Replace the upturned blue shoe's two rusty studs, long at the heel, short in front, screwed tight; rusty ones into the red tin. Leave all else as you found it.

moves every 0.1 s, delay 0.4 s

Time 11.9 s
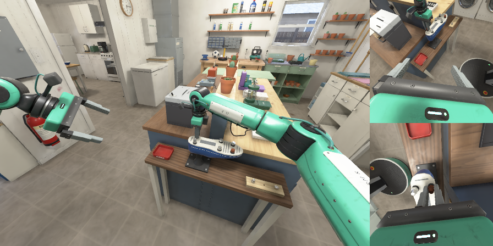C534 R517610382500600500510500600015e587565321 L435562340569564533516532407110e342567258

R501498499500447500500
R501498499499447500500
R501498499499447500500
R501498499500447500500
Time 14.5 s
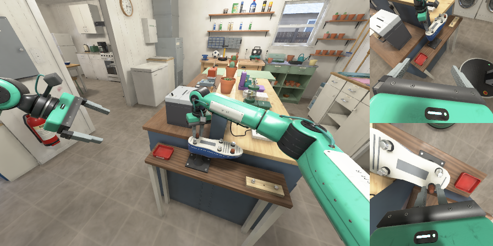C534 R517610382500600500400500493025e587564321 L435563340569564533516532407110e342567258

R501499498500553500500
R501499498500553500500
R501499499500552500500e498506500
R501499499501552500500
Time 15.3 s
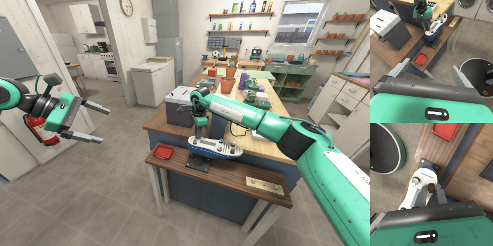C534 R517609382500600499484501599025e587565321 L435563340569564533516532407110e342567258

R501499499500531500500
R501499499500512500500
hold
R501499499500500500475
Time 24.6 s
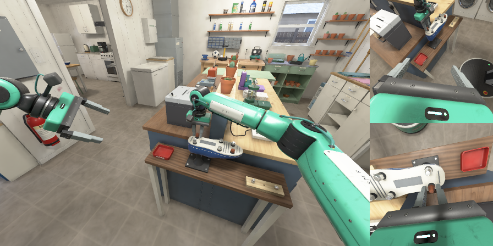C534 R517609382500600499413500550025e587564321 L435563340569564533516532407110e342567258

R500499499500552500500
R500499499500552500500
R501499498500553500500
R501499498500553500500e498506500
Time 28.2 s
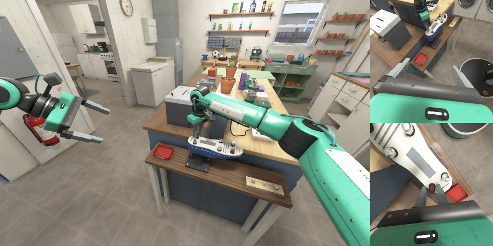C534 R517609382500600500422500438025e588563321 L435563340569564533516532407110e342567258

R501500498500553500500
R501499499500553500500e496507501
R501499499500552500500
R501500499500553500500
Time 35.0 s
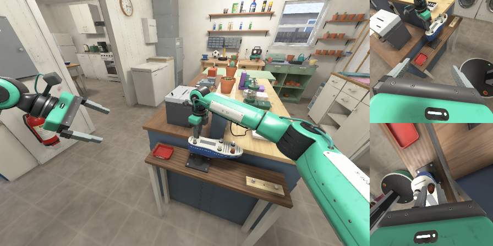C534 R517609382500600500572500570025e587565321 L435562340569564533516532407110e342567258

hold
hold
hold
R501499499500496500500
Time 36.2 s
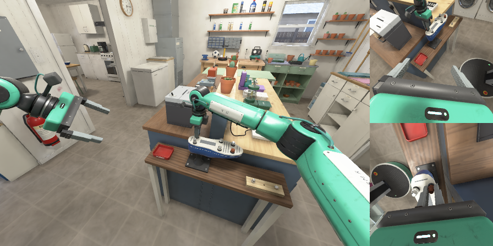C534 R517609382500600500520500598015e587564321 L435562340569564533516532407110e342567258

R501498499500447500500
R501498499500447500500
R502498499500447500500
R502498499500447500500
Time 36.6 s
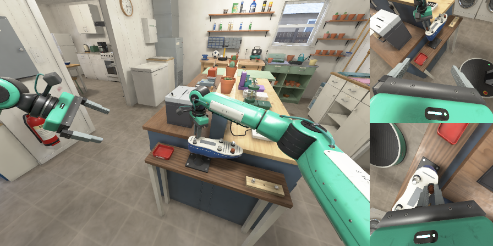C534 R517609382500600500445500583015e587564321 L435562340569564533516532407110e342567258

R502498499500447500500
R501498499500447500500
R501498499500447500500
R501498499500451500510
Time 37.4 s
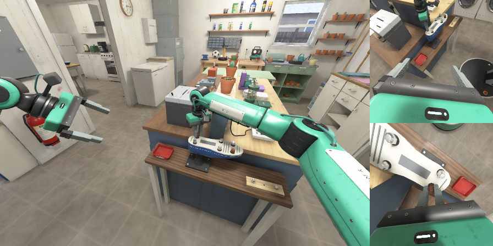C534 R517609382500600500416500446021e588562321 L435562340569564533516532407110e342567258

R500499499500522500500
R500499498500541500500
R501500498500551500500e497506500
R501500499500553500500
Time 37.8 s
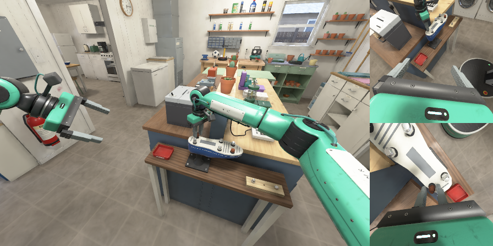C534 R517609382500600500420500439025e588562321 L435562340569564533516532407110e342567258

R501500499500553500500
R501499499500553500500
R501499499500553500500
R501499499500553500500
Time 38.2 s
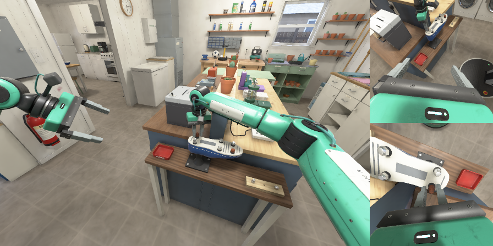C534 R517609382500600500400500503025e587564321 L435563340569564533516532407110e342567258

R501499498500553500500
R501499498500552500500
R501499499501552500500
R501499499501553500500
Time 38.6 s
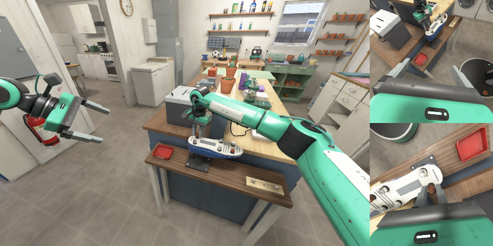C534 R517609382500600499432500573025e587564321 L435563340569564533516532407110e342567258

R501499499500553500500
R501499499500553500500
R501500499500553500500
R501500498500549500500
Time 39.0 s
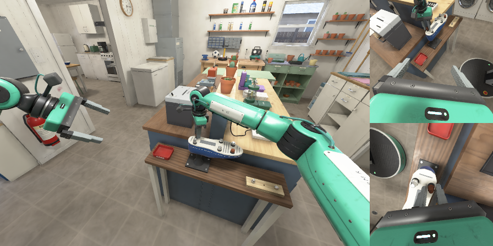C534 R517609382500600500504500600025e588565321 L435563340569564533516532407110e342567258

R501499498500531500500
hold
hold
R501499499500500500475
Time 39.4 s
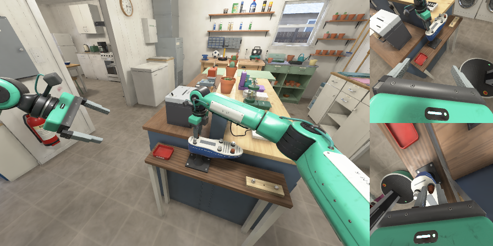C534 R517609382500600500572501570025e587565321 L435563340569564533516532407110e342567258

hold
hold
hold
R501499499501496500500
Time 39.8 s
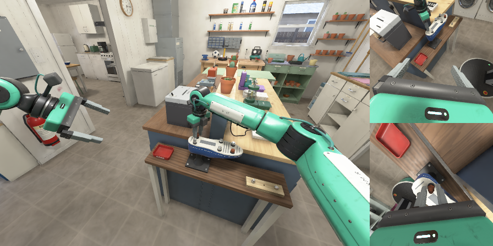C534 R517609382500600500578500562019e587565321 L435563340569564533516532407110e342567258

R501499499501477500500
R501498499500457500500
R501498499500447500500
R501498499500445500500
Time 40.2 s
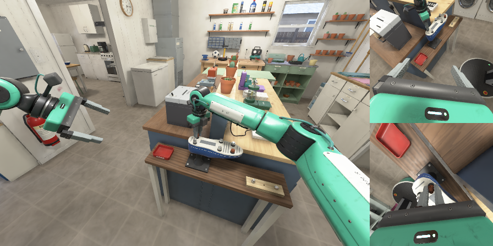C534 R517609382500600500577500564015e588566321 L435563340569564533516532407110e342567258

R501498499500445500500
R501498499500445500500
R501497499500445501500
R501497499500445501500
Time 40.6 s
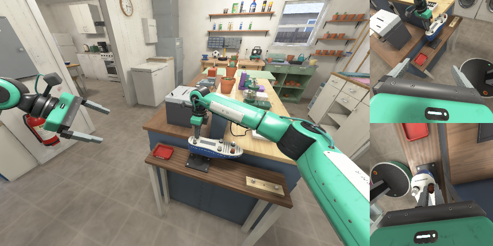C534 R517609382500600500516500599015e587564321 L435563340569564533516532407110e342567258

R501497499500445500500
R501497499500445500500
R501496499500445500500
R501496499500448500500
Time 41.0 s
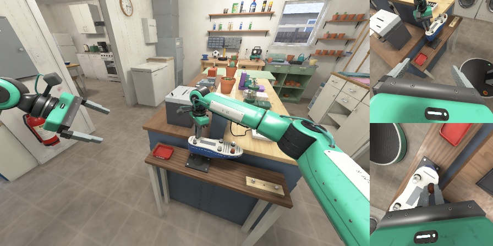C534 R517609382500600500439500580015e588564321 L435563340569564533516532406110e342567258

R501496499500467500500
R501500498500488500500
hold
hold
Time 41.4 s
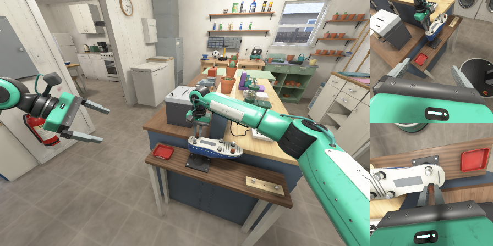C534 R517608382500600500401500512015e587562321 L435563340569564533516532407110e342567258

R500488499500502500500
R497478499501505501500
R486476500507513504500e495495502
R475483502513522506500
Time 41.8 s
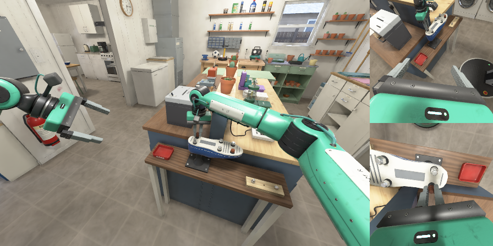C534 R517608382500600500400500501015e587562321 L435563340569564533516532406110e342567258

R471493503518527511500
R471501502521528515500
R474506501521528519500
R475508501519527521500
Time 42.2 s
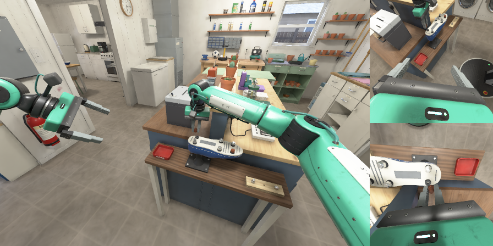C534 R511600383497599510402495520015e586560321 L435563340569564533516532407110e342567258

R477511501515527524500
R477513501512527526500e501536497
R477515501507527527500e495540497
R477516501501527527500e488540497
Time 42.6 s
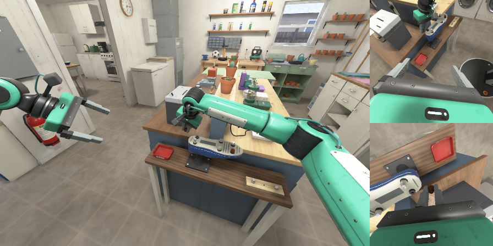C534 R499602384483589542423461551015e592566320 L435563340569564533516532407110e342567258

R478518501494527527500
R479520501489528526500
R480523501487528524500
R481525501485528523500
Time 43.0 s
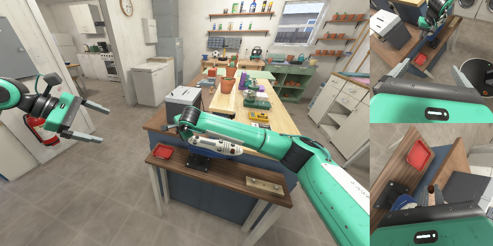C534 R490608385473576559463435566015e592577319 L435563340569564533516532407110e342567258

R483529501484529521500
R486531501484529520500
R488533502486527517500
R491533503488523514500
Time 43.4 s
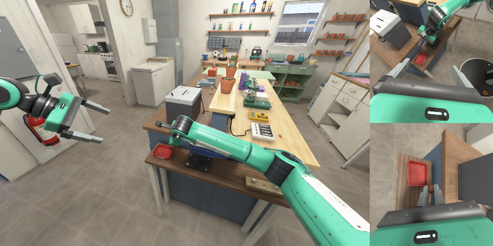C534 R480618386469576557524448582015e580596317 L435563340569564533516532407110e342567258

R494528502492516510500
R497521501496509506500
R500510501498504502500
R501502500
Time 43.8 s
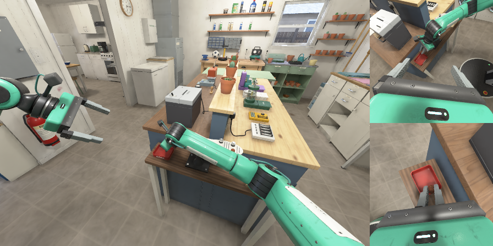C534 R474633388471580552565477572015e570607313 L435563340569564533516532407110e342567258

hold
hold
R499506503
R497513507
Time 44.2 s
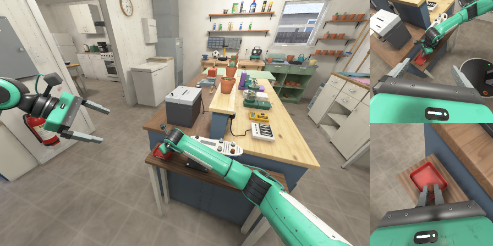C534 R473639388471581551572484567015e567611312 L435563340569564533516532407110e342567258

R496519508
R497520507
R499517503
R500512500501501501510
R501505499
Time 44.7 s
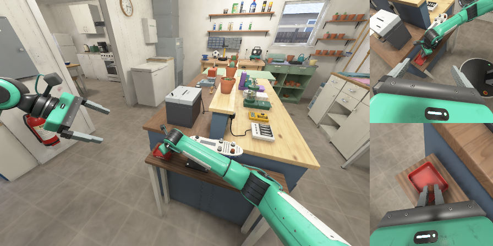C534 R472643391471581551572484567015e565611311 L435563340569564533516532407110e342567258

R501501499500500500500
hold
hold
hold
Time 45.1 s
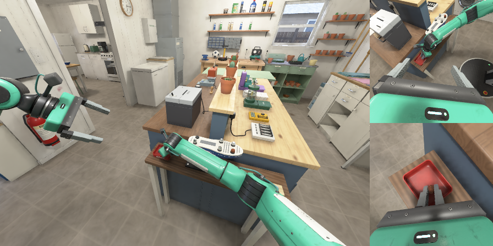C534 R471650392471581551573484567025e563613310 L435563340569564533516532407110e342567258

R502489497
R504480493501500500504
R506472484502497499500
R510470472503494497500e520499500
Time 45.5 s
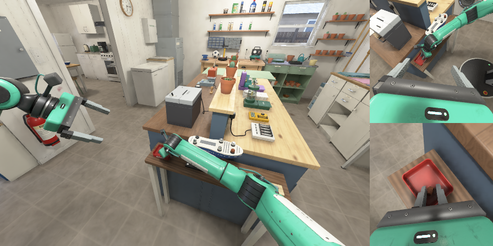C534 R471650392471581551572484567025e563613310 L435563340569564533516532407110e342567258

R518475458506488493500
R526484448509483490500
R535491445511479487500
R541494447512476484500
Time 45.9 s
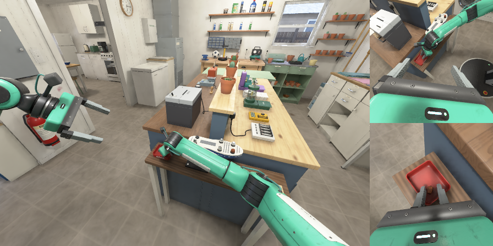C534 R473643389471580552571483568029e567612311 L435563340569564533516532406110e342567258

R548496452512474480500
R552497456511473477500
R555498461509473474500
R557498466508472473500
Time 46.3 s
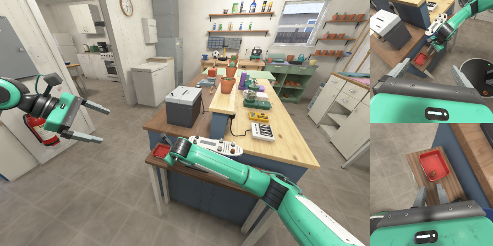C534 R485635366469577556546461580029e592611307 L435563340569564533516532407110e342567258

R559498471508472472500
R560498474507473471500
R563498478506473470500
R566498482505473470500
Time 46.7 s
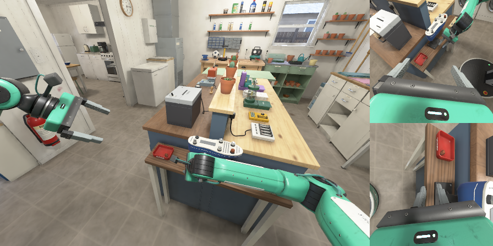C534 R507634349474578557496440580029e615599302 L435563340569564533516532407110e342567258

R568498487500474471500
R569498491492476472500
R566499497482478476500
R563501502474481482500e518465480
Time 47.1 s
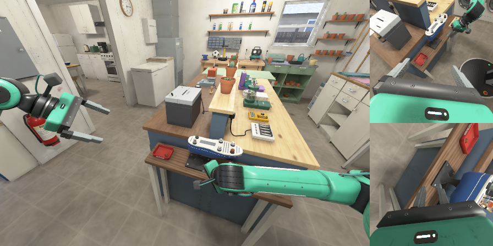C534 R532633339484580558442445560029e635584291 L435563340569564533516532407110e342567258

R558502507470485490500
R553503510471490495500
R544507512478495499500
R534511512485498501500
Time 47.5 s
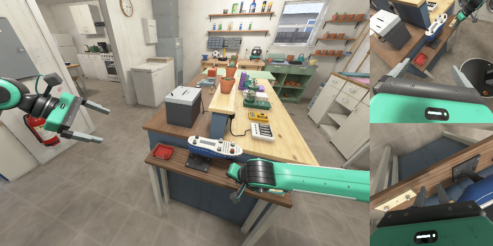C534 R560633336498591541410481539029e647569279 L435563340569564533516532407110e342567258

R521514509491500501500
R510513505
R504509502499500500500
R502505500
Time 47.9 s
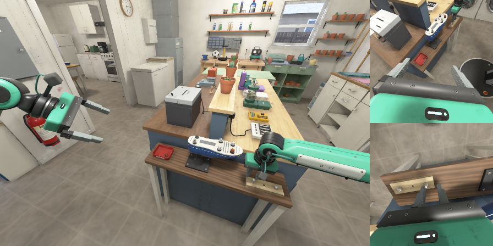C534 R579635340501600508405498530029e649565277 L435563340569564533516532407110e342567258

hold
R500500499
hold
hold
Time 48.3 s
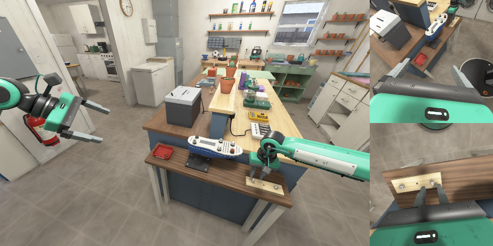C534 R585641343500600499405500530029e648567277 L435563340569564533516532407110e342567258

hold
hold
hold
R499500499
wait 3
R500506498
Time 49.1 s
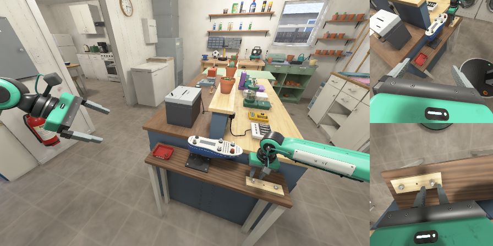C534 R584641343500600500405500530029e648568278 L435563340569564533516532407110e342567258

R499512497
R498516497
R499516498
R500512498
R500507499
